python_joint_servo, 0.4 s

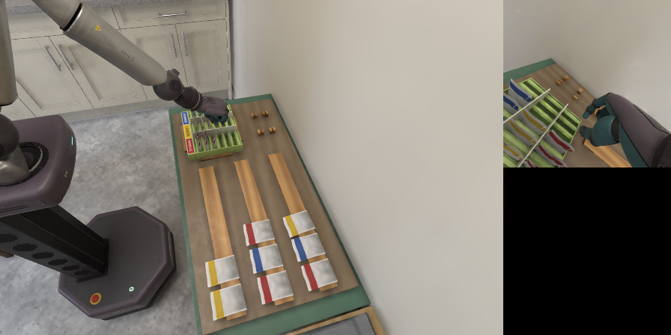R joints -25 38 -16 108 -31 -7 42, 595 118 165, 9 1 -100, 99 12 9, 2, tips 16 41 124, 21 71 125, 6 45 63, -10 43 56, -22 42 51. Torso joints 709. Base. Camera 519 -515 808, 18 54 -82, 96 -26 3
arm.servo_j([-0.429, 0.656, -0.273, 1.877, -0.547, -0.124, 0.727])
arm.gripper.move(0.002)
arm.move_thumb(0.016, 0.041, 0.124)
arm.move_index(0.021, 0.071, 0.125)
arm.move_middle(0.006, 0.045, 0.063)
arm.move_ring(-0.010, 0.043, 0.056)
arm.move_little(-0.022, 0.042, 0.051)
torso.move(0.709)
base.move(0.000, 0.000, 0.000)

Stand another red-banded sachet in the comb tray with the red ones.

arm.servo_j([-0.144, 0.680, -0.318, 1.987, -0.750, -0.512, 0.665])
arm.move_index(0.020, 0.070, 0.125)
arm.move_ring(-0.011, 0.042, 0.056)
